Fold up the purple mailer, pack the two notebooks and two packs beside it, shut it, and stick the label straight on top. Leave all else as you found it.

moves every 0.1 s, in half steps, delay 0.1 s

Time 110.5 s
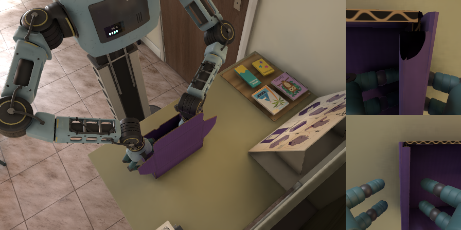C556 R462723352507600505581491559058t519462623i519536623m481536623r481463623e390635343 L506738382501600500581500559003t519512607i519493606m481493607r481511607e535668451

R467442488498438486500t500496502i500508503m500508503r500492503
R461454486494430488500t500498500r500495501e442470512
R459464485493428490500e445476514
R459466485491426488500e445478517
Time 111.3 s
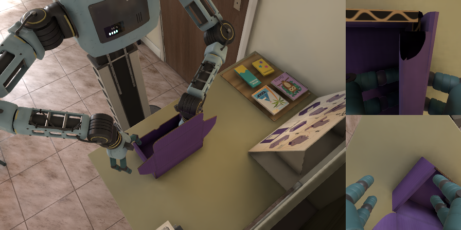C556 R451707347517598509523487597088t519448631i519552631m481552631r481448631e370626347 L506738382501600500581500559003t519512607i519493606m481493607r481511607e535668451

R476476465491426488500
R487480453491426488500
R506486435489426487500
R522492422489428487500
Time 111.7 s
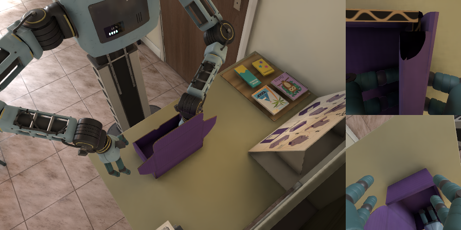C556 R446703343519597512481492598088t519448631i519552631m481552631r481448631e364625350 L506738382501600500581499559003t519512607i519493606m481493607r481511607e535668451

R539496434490436490500
R552498459492448491500e556500474
R556500494494468495500e551498478
R549500521497484498500
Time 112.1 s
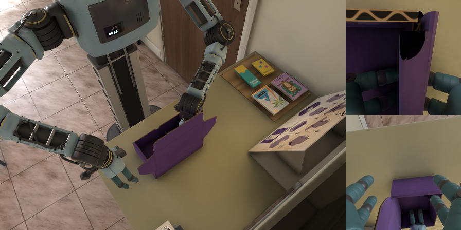C556 R450702332520597515447498585088t519448631i519552631m481552631r481448631e371625347 L506738382501600500581499559003t519512607i519493606m481493607r481511607e535668451

R522500538
R491500546
R471502550498500499500
R467504555495500496500
